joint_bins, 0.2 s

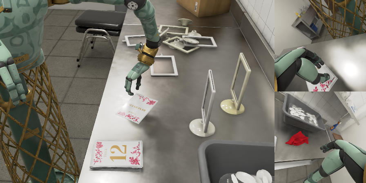R joints 149 31 55 126 93 61 -92, 373 -89 346, 0 0 -100, 100 0 0, 81, tips 13 -10 103, 18 89 104, 3 90 105. L joints 91 41 -26 81 -118 63 -6, 226 355 37, 0 1 -100, -13 99 1, 26, tips 13 -20 104, 18 -59 105, 4 -59 105. Torso joints 829. Camera 864 -177 663, -60 52 -61, 65 76 0

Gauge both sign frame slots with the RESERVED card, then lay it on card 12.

128 128 128 128 128 128 128 255 128 128 128 128 128 128 128 128 128 126 125 130 123 129 129 133 82 128 128 128 128 128 128 128 128 128 128
